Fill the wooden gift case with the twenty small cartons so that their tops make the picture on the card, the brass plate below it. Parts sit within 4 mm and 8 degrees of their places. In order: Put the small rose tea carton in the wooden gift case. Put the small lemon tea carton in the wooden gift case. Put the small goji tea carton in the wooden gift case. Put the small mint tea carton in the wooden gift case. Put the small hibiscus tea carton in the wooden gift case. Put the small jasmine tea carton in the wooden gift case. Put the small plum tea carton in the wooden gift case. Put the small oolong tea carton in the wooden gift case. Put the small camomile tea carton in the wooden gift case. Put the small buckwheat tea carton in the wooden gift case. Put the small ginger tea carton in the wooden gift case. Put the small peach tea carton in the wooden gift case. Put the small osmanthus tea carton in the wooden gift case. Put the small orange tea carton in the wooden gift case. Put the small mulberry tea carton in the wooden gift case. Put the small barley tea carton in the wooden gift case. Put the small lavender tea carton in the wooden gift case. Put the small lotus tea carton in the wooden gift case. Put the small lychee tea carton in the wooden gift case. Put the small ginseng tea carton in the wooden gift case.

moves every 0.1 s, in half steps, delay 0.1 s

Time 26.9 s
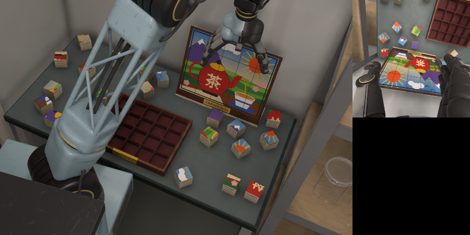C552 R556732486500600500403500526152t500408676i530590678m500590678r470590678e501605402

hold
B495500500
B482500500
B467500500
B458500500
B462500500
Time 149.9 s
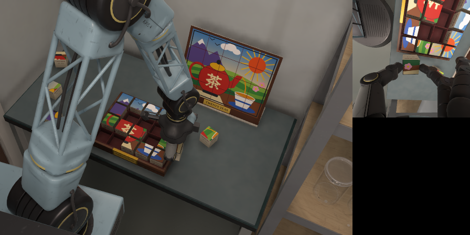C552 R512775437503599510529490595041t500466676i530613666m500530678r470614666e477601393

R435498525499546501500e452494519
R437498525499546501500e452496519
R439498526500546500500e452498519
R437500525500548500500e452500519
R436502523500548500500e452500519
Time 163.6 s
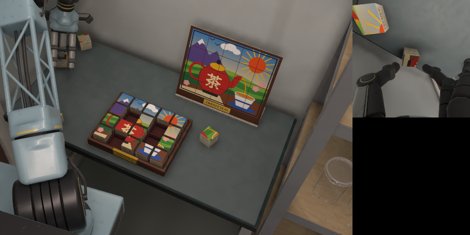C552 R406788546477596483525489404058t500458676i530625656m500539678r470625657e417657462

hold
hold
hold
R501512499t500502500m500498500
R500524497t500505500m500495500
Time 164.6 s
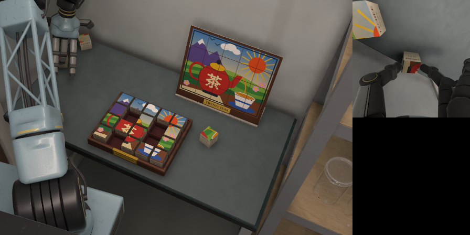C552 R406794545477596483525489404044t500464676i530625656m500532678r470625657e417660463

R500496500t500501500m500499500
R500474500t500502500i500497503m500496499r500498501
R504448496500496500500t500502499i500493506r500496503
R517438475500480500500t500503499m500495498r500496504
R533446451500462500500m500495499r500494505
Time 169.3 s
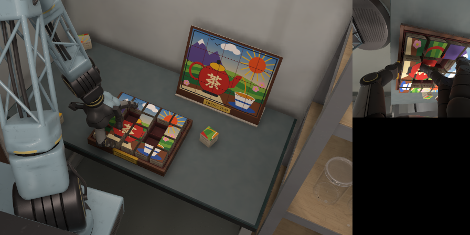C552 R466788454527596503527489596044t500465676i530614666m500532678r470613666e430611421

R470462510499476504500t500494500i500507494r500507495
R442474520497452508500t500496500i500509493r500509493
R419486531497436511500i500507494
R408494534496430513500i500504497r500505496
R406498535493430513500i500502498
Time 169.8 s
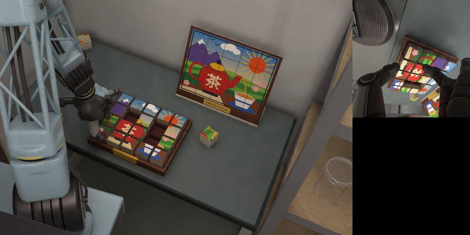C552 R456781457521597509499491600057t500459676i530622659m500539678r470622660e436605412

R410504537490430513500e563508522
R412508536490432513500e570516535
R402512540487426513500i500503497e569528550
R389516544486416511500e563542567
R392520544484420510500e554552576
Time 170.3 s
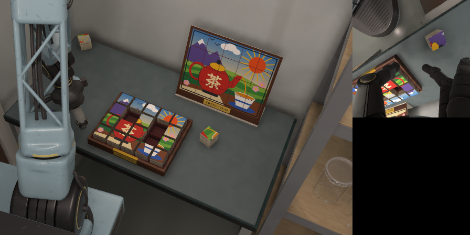C552 R434781465507599510447496584057t500459676i530621660m500539678r470625657e449607417

R406522538487432507500i500505496e541556574
R437522525491456506500e523544555
R473522510497480503500i500502498
R494516500
R501510499
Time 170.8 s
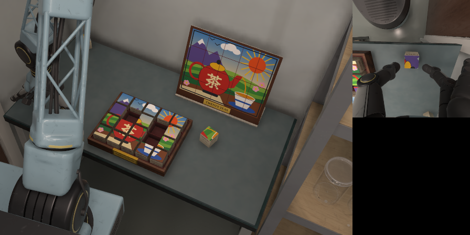C552 R412787474500600500409499542057t500459676i530625657m500539678r470625657e456618432

hold
hold
R500500500
hold
Rt500501500m500499500
R500508500t500504500m500495500
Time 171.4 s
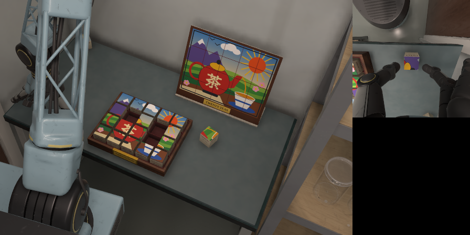C552 R412788474499600501410499543057t500459676i530625657m500539678r470625657e455619433

R499520501500498500500t500505500
R497526503t500505500m500494500
R497522503t500505500m500494500
R499514501t500505500m500494500
R501508499t500505500m500494500
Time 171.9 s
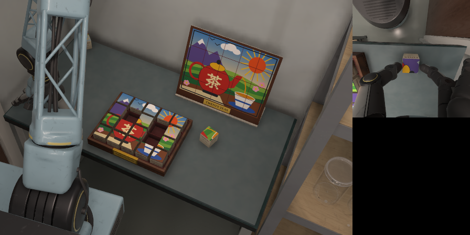C552 R411793474499600501409499542044t500465676i530625657m500532678r470625657e453621437

R501504499t500501500m500499500
Rt500502499i500498502m500495498r500499501
R500482500i500494505r500496503
R500456500t500503499r500495504
R521440502500514500500m500496499r500496503
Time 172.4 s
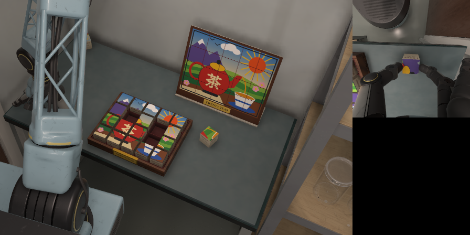C552 R411791474499600501409499542040t500466676i530621660m500529678r470622660e453621437

R548444501499534501500i500495504r500494505
R579456504499554501500
R602466504499568501500i500495503r500495504
R619474504500580500500
R630480505499586499500
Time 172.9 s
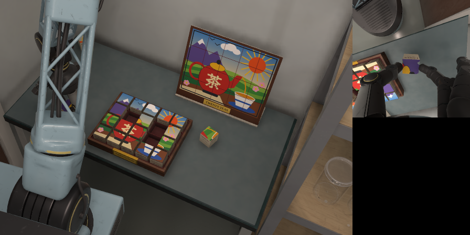C552 R429779475499600501434498575040t500466676i530614666m500529678r470615665e461612424

R633484505499590499500
R636488505500592500500e537492472
R630494505500588500500e533496482
R622500504499582499500e527502490
R602504504499568499500e520504500
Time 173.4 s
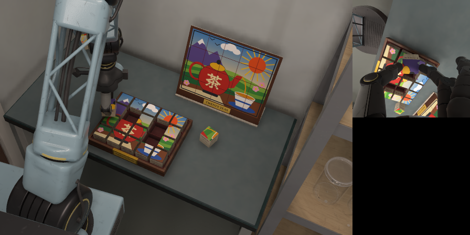C552 R463776477499600501507499600040t500466676i530613666m500529678r470614666e470609415

R582508504499556499500e515506504
R554512504500534497500
R521516502500514497500
R501514501
R499510499
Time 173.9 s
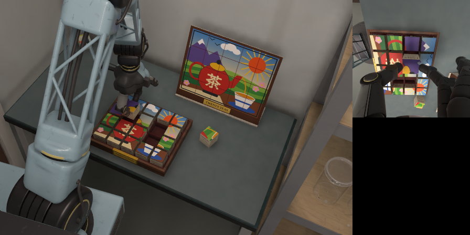C552 R477779477500600500541500591040t500466676i530613666m500529678r470614666e474611416

hold
hold
hold
R501514501
R501526501501498501500
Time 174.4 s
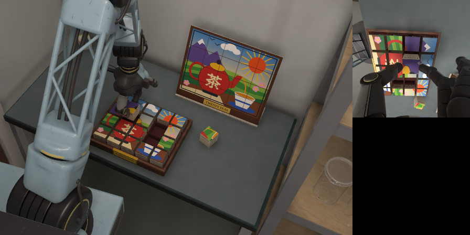C552 R477780477500600500541500591040t500466676i530613666m500529678r470614666e474611417

R500534503
R500530500
R500524500
R500516500
R500508500
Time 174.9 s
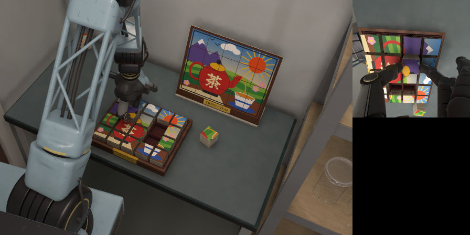C552 R477788478500600501540499592040t500466676i530613666m500529678r470614666e476615423

hold
hold
R500502500t500502500m500498500
Rt500499500m500499500
Rm500501500
R500500500
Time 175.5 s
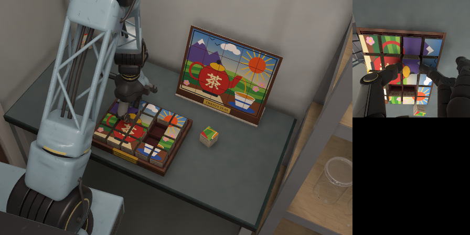C552 R477788478500600501540499592041t500466676i530613666m500530678r470614666e476616424

R501498499t500498500m500501500
R501494499t500498500m500501500
R500478500t500494500i500501500m500505500r500501499
R497462503500498500500t500493500i500506496m500508500r500505496
R488458522500490500500t500495500i500508494r500508494
R477464545500480500500i500508494r500508494
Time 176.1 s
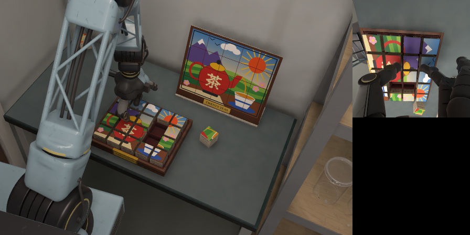C552 R477784478500600501540499592051t500461676i530615664m500535678r470615665e475614421

R462476570500468500500i500506495r500505495
R454480584500460500500r500503497
R448486598499454501500i500502498r500503497
R445490610500450500500
R440496617500446500500
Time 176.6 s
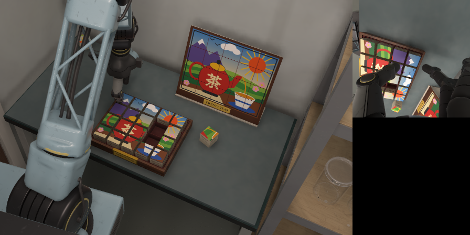C552 R468777495499600500512500599057t500459676i530624658m500539678r470621661e474616425

R436496618500444500500r500505496e506554567
R436500621500442500500e506562569
R438504619501442499500r500503497e502568571
R438506617501444499500e495572569
R439506612503448500500e489572566
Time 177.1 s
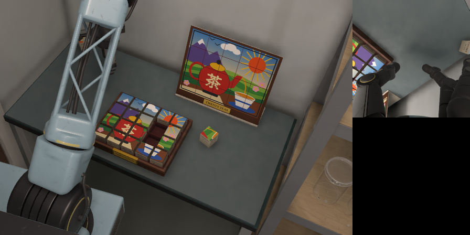C552 R452777526500600499462501592057t500459676i530625657m500539678r470625657e475631442

R445510604501452501500
R452512594501458501500
R459514579503466500500
R468516559503474500500
R481518532503484500500
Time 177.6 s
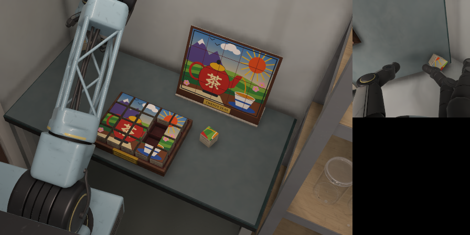C552 R438780551500600498428501570057t500459676i530625657m500539678r470625656e471650458

R494518511
R501512501
R501506499
hold
hold
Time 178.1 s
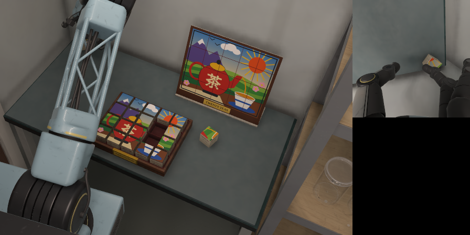C552 R436783556500600499424500565057t500459676i530625657m500539678r470625656e470655462

hold
Rt500497502i500498502m500503501r500498502
Rt500485504i500491507m500515503r500490508
Rt500467504i500479515m500530503r500478515
Rt500456500i500474517m500543500r500471518
Rt500463497i500475514m500532498r500476514
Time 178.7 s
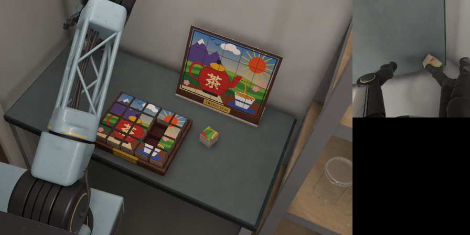C552 R436783556500600500424500565086t500445680i530615664m500554681r470615665e470655462

Rt500479496
Rt500490496m500509497r500493503
hold
Rr500499500
R491504506t500498499
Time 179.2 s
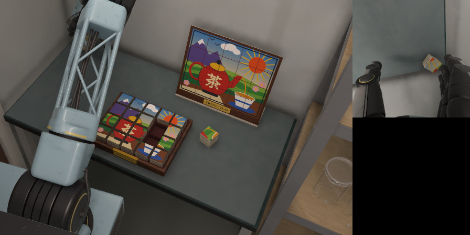C552 R436783556500600500424500565152t500409677i530591678m500589679r470590678e470655462

R479514518
R470526526
R471536528
R481542518
R490546510
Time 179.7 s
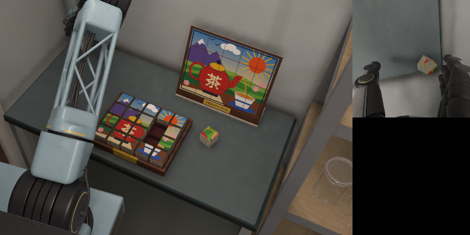C552 R431788560500600499424500565152t500407676i530591678m500590678r470590678e466661466

R499548501
R503540500
R504528496
R507512493
R517502486
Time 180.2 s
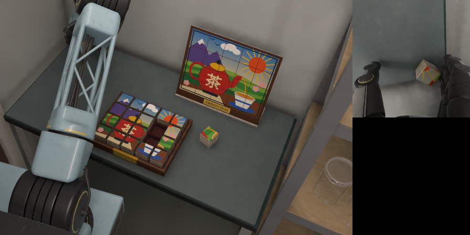C552 R430798561500600499424500565152t500407676i530591678m500590678r470590678e465668469

R527498476
R536500471
R540500467e534478483
R540500467e533478482
R539498468e530478482
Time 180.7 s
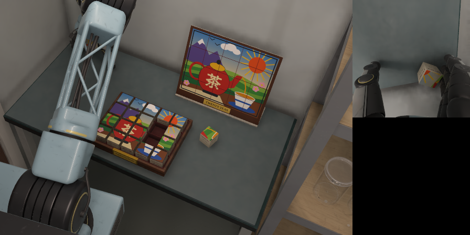C552 R437799555500600500424500565152t500407676i530591678m500590678r470590678e470663466

R529500472e523484486
R521500482
R511492489
R503476500
R497460503
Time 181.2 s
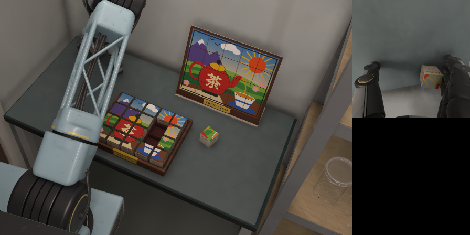C552 R443799549500600500424500565152t500407676i530591678m500590678r470590678e475659462

R497448503
R500448500
R503458497
R503474497
R503484497
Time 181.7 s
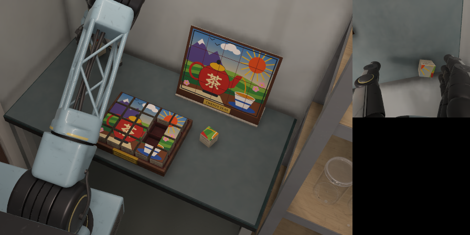C552 R444787549500600500424500565152t500407676i530591678m500590678r470590678e475653459

hold
R501498499
hold
hold
hold
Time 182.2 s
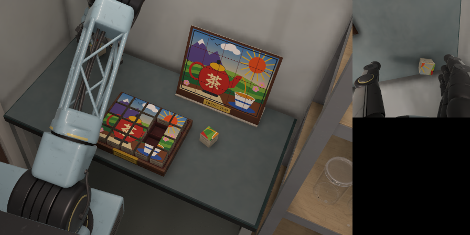C552 R444785549500600500424500565152t500407676i530591678m500590678r470590678e475651458

Ri500502499r500502499
Ri500511495r500511495
Ri500521489r500520490
Ri500521488r500520489
Ri500516490r500516490
Ri500515489r500515489
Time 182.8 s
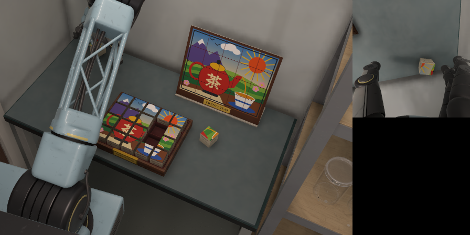C552 R444785549500600500424500565152t500407676i530611667m500590678r470610668e475651458

Ri500511491r500512490
hold
Rr500503497
R499498499496506504500t500504500m500496500
R499498499490518510500t500507500m500493500
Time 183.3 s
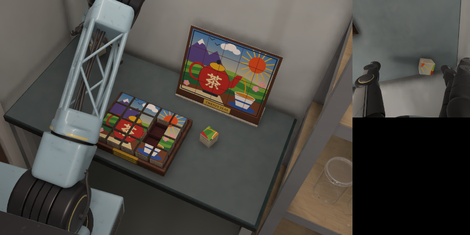C552 R444785549500600500424500565152t500408676i530621660m500590678r470621661e475651458

R496500493486532517500t500510500m500490500
R489500480486546520500t500510500m500490500
R481496466491560517500t500510500m500490500
R472494454498574513500t500508500m500490500
R471496456503582506500t500507500m500490500
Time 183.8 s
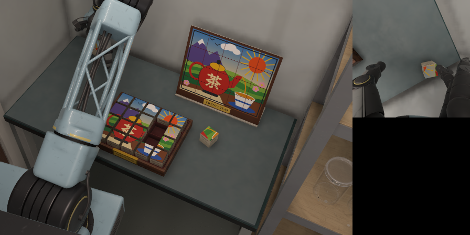C552 R440785544485599493454499589129t500422676i530621660m500574678r470621660e480652458

R475496466504586499500t500506500m500489500
R478496480504586493500t500506500m500489500
R483496497504584490500t500507500m500489500e415456485
R489496508503580489500t500508499m500489500
R491496511500580489500t500508499m500488500
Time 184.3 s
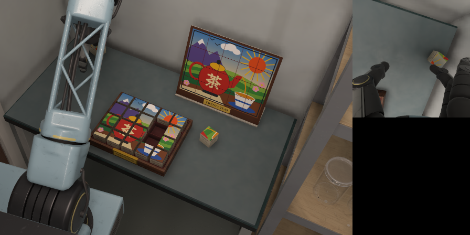C552 R435784539489599509528495596103t500431677i530621660m500558678r470621660e466637450

R486496505497580489500t500509500m500488500
R486496508497582489500t500509500m500488500
R491498517497586489500t500509500m500495500
R497500531499592490500t500509500m500495500
R505500548503594494500t500509500
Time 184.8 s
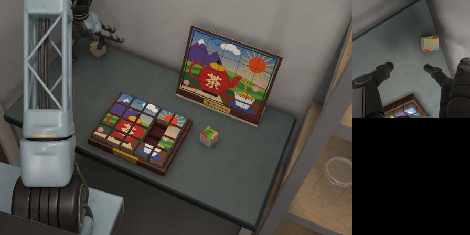C552 R433784542505600509586491551076t500443676i530621660m500543678r470621660e441635451

R511502560510592496500t500510500m500497500
R513504557518590496500t500511500
R506506547527582493500t500504499i500503497m500491498r500502498
R504506538534570489500i500504496m500499500r500503497
R504508533533556485500t500502500
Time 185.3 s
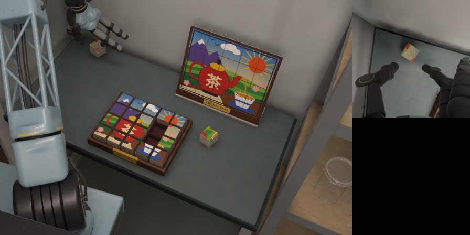C552 R435784555517598514596488473058t500455676i530620661m500536677r470621660e421644455

R504512530527544485500t500503501r500505496e410540496
R502514525519530488500t500503500m500502500
R505518514510514493500t500502500
R503518503504504496500r500501499
R501512499
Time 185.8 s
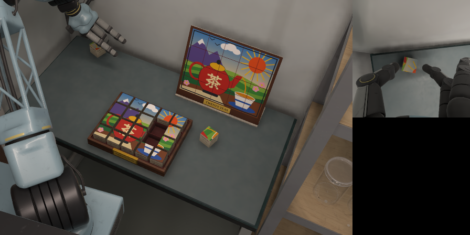C552 R437787562531592524582487445059t500457676i530620661m500540678r470625657e403653454

R499506499
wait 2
R500500500
hold
R501506501t500503500m500497500
R501518501500498500500t500505500m500495500
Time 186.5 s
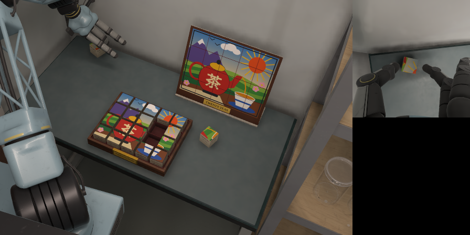C552 R437789562531592524582486445059t500457676i530620661m500540678r470625657e401654454

R503528503500496500500t500505500m500495500
R501528501t500505500m500495500
R503522500t500505500m500495500
R500512500t500505500m500495500
R500506500t500505500m500495500
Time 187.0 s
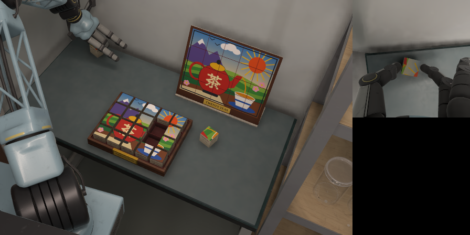C552 R437794562531592524583486446046t500463676i530620661m500533678r470625657e402657456

Rt500501500m500499500
R501488499t500502499i500502498m500496499r500497502
R501462499i500500499r500495504
R509442486500494500500i500499500m500495499r500493505
R527440459500482500500t500503500r500494505
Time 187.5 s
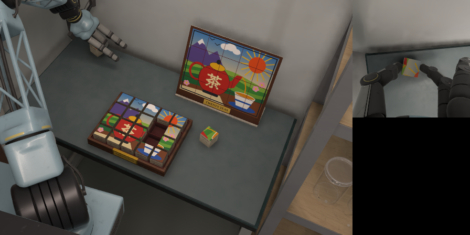C552 R437792562531592525583486446042t500466676i530618662m500531678r470622659e402656456

R548452429499470501500
R562462409499462501500i500504497r500496503
R565472403500456500500
R559480412500456500500
R553486420499458501500
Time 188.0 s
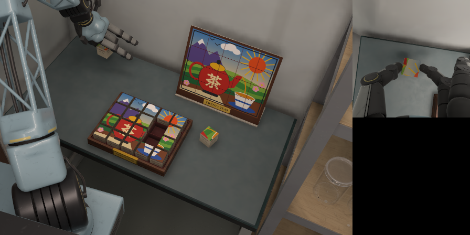C552 R449780545523592532595486471042t500466676i530616664m500531678r470614665e416633444

R549490430497460500500e602446465
R540492441497464500500e588460470
R532494452499470501500e578470474
R527498459499474501500e578476477
R529498461500476500500e581480477
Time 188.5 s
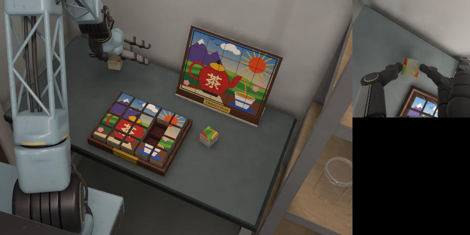C552 R459778528512592538599486504042t500466676i530618663m500531678r470614665e439620435

R529496461500476500500e584482474
R529496461499476501500e585484473
R527498462499476501500e582488473
R527498465499476501500e582490473
R526498464499476501500e582494470
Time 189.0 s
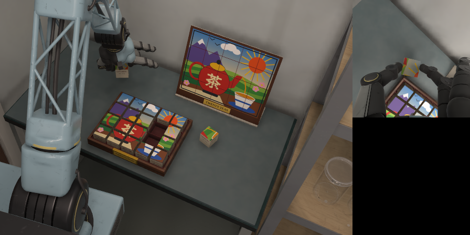C552 R467777518503592539596486525042t500466676i530618663m500531678r470614665e459616429

R526498464500476503500e582496467
R526500464500476503500e581498466
R526500464500476500500e581500466
R527500462500474500500e580502464
R526500461499474501500
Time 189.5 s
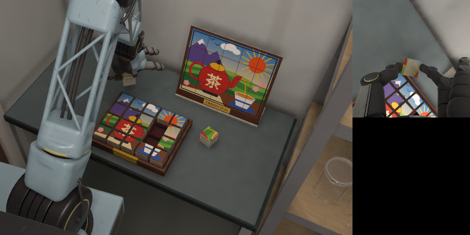C552 R473777509495592539588486545042t500466676i530618663m500531678r470614665e478614421

R527500462499474501500
R529500461499474501500
R527500459500474503500e570508457
R529500458501474501500e564508454
R535500452501472501500e564510451
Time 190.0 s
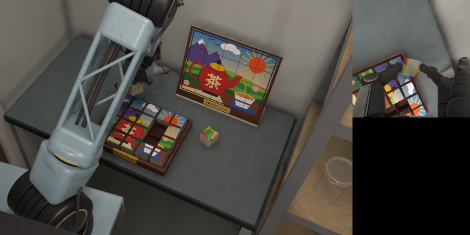C552 R479777500487592537577486563042t500466676i530618663m500531678r470614665e496615411

R539502445500468500500e564510446
R543502441499466501500e560510447
R545504434499462501500e553510446
R553504423499460501500e545506445
R561506413499458501500e542506443
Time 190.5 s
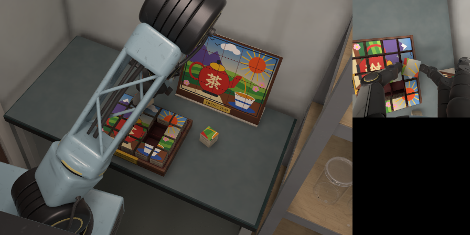C552 R489777485476592531554486583042t500466676i530618663m500531678r470614665e510617398

R558508416499462501500e542508445
R548512431499468501500e537514455
R527516459e526514481
R510518487499494499500
R500514500
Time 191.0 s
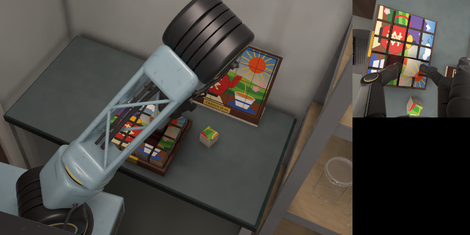C552 R502779466467591523528486595042t500466676i530618663m500531678r470614665e520620385

R499508501
hold
hold
hold
R500512500500498500500
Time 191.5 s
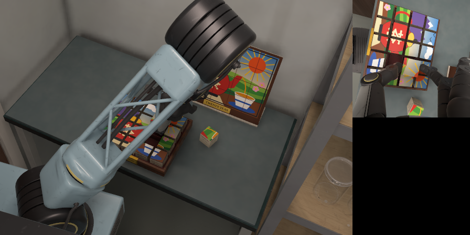C552 R502781466468592522527486595042t500466676i530618663m500531678r470614665e521621387

R501526501499496501500
R500534503500496503500
R500530503
R500522500
R500514500
